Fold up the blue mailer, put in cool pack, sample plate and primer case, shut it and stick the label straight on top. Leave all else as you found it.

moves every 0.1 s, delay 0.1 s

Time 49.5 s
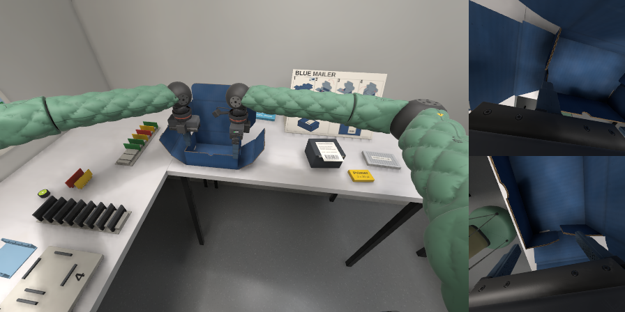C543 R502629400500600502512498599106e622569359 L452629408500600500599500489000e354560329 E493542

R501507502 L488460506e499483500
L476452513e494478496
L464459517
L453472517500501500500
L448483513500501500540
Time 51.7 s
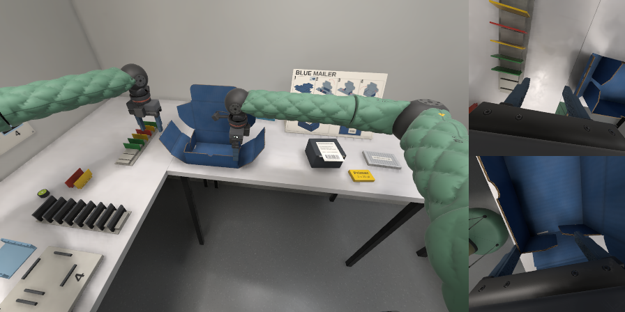C543 R503630401501600507512493599105e623569358 L413619418500600500599500488066e339554315 E493542

L546494494e521501521
L545492494e522498522
Re495504502 L544490494
L543491493
R501502499 L540491495
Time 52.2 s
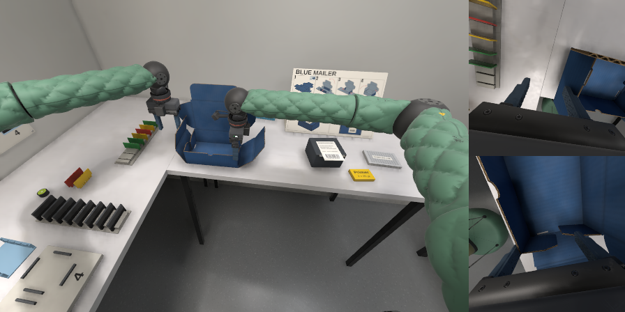C543 R503630400501600507512493599105e622570358 L436616415500600500599500488066e347553323 E493542

L534499494
L529502495
L524506496
L520511496
L517516494498500500500
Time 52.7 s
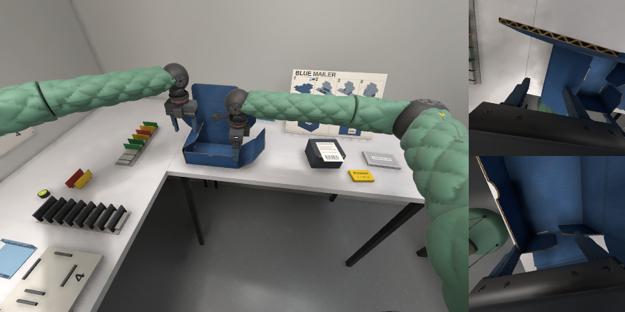C543 R503631401501600507512493599105e622569358 L451617413500600500599500488065e355554330 E493542

L515520492494500500500
L511522490490500501500
L509523488487500502500
L507523486486501502500
L503521484486500501500e518515511
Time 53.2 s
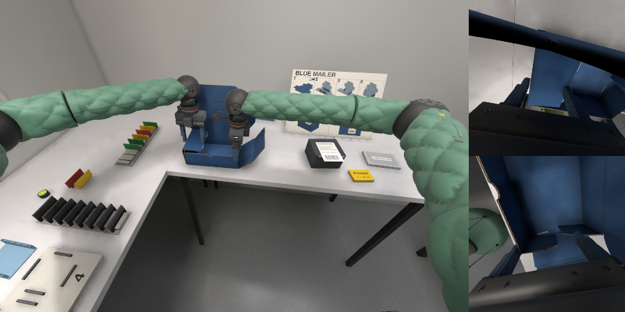C543 R502631400500600507512493599104e622569358 L457629409498598482599500488066e363561336 E493542

L499522482485500501476
L492516483486500501500
R500499499498501500496 L488514483486500502460
R500484499 L484511485487500502467
R500470499 L485510486489501501490
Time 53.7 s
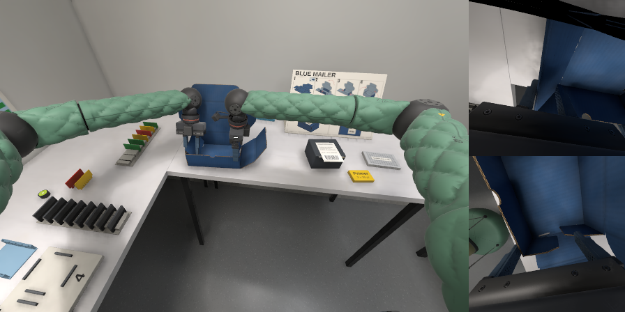C543 R503629400501600506512494599101e622569358 L454638401496591459599499489027e366567336 E493542

R500472499 L489508490493501501493
R500485498500500500500 L494504494497500501497
R500497498
L499501498500500501494
L499500499501501501490
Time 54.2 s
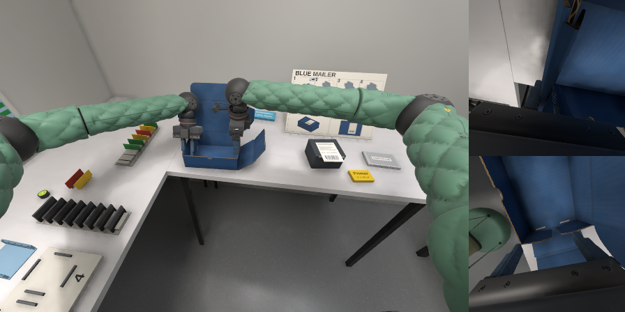C543 R503622400500600505512495599100e623566358 L451640398496588453599499489024e365569336 E493542

L499500499501501501490
L499500499500501500491
L500500499500500500491
hold
L500499499
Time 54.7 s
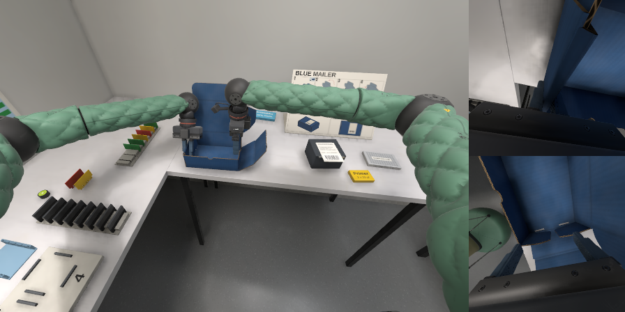C543 R503622400500600505512495599100e623566358 L451640398495588453599499489013e365569335 E493542

hold
hold
hold
hold
hold
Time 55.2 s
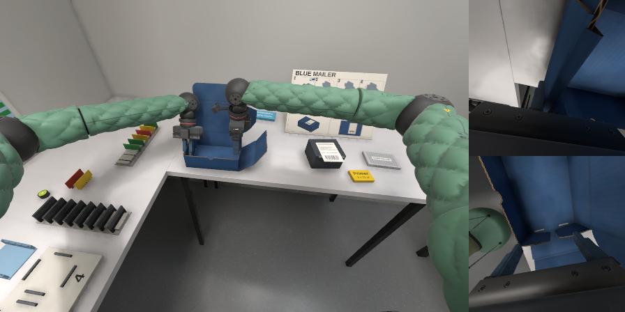C543 R503623400500600505512495599100e623566358 L451640398495588453599499488011e365569335 E493542

hold
L500499499500500500496
hold
hold
hold
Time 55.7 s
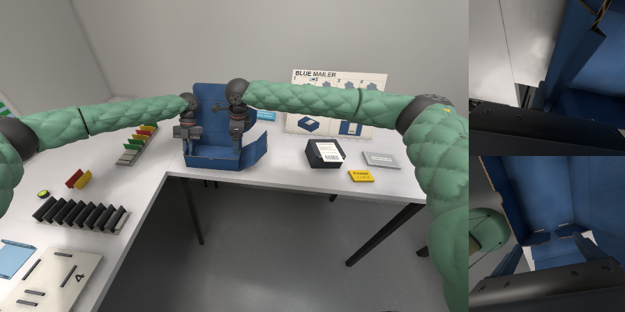C543 R503622400500600505512495599100e623566358 L451640398495588453599500488009e365569336 E493542

hold
hold
R507503507497499500473 L500503498
R514508513495498500500 L500506498
R513513511 L500510499
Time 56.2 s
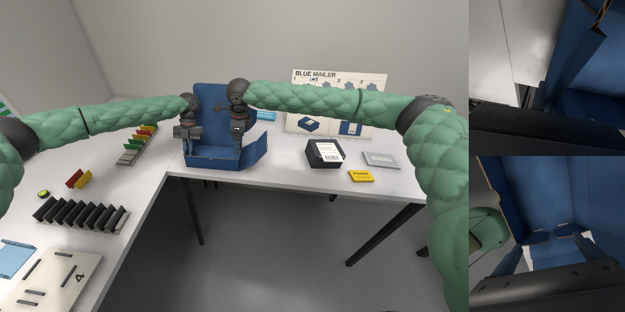C543 R506624403500600502511498599092e624567358 L451640399495588453599500488009e365569336 E493542

R505515504499499501480 L500514499
R500512501 L500517498
R499506500500500500493 L500518498
R499503500 L500518498
R499504501500500499493 L499518497
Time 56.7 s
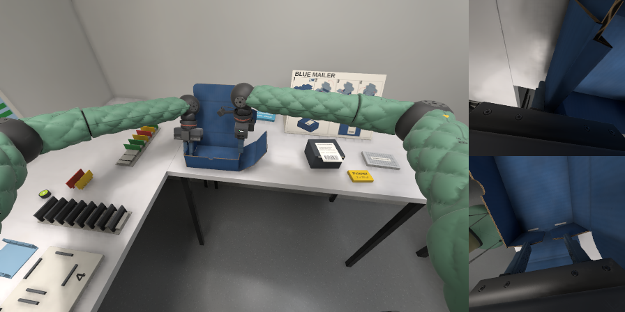C543 R507629405500600500510500599065e624570359 L451643400495589455599500488010e366571337 E493542

R499505501
L499516496
R500505501
hold
L499510496
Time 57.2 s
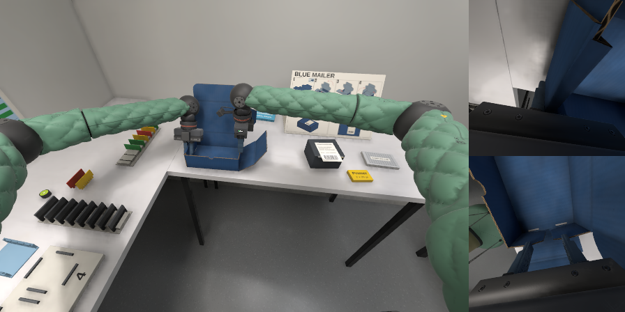C543 R506629406500600500510500599057e623570359 L451643401495590456599500488009e365571338 E493542

L499506495
L499505495
hold
hold
R500505500 L500509496
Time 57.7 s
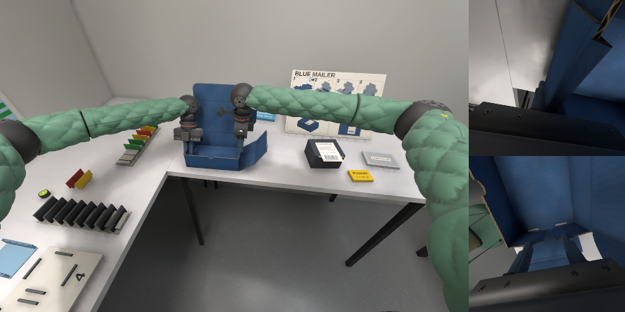C543 R506629405500600500510500599057e623570358 L451643400495590456599500488009e365571336 E493542

R500505500501500500497 L500514496
R500506500 L499517496
R500507500500500500500 L499520495
L499519495
R500507500
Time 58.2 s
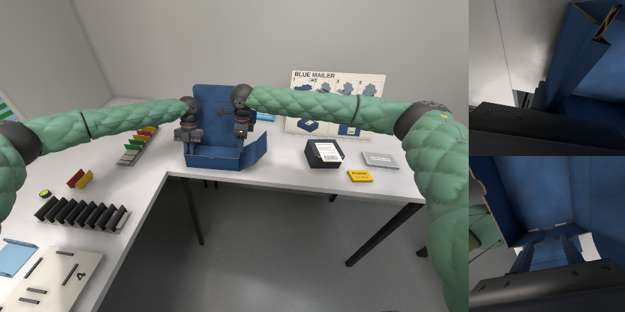C543 R506629406500600501510499599053e623570359 L451644401495591458599500488010e365572337 E493542

L499518494494500501500
hold
L499517494
L499516494
L499509494
L499503494
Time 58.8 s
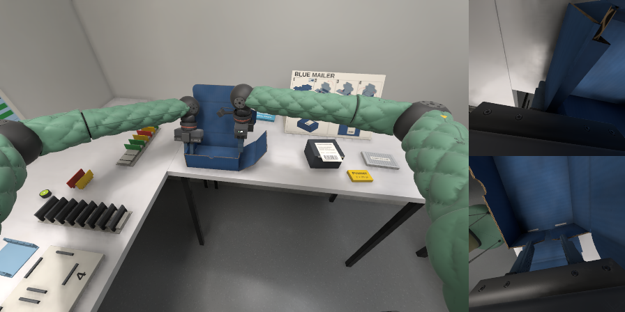C543 R506630406500600501510499600052e623570359 L451644402495591458599500488010e365571338 E493542

L499501494
hold
hold
R504483499500508500514
R510463498500518500500
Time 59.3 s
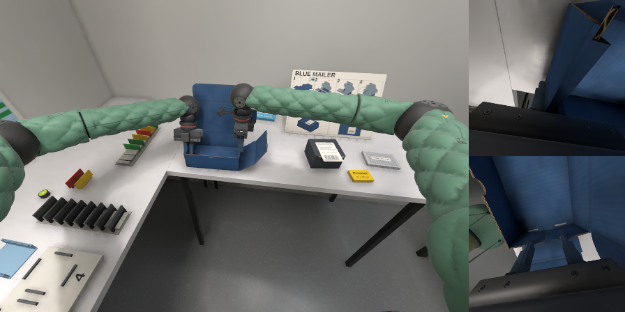C543 R507629405500600501511499599052e624569358 L451644400495591458599500489010e364571336 E493542

R517456498500531500500e510484496
R524464496500542500500e516487492
R532476496500548500500e522494487
R539484495500551501500e528498482
R543492495500549501500e530500479
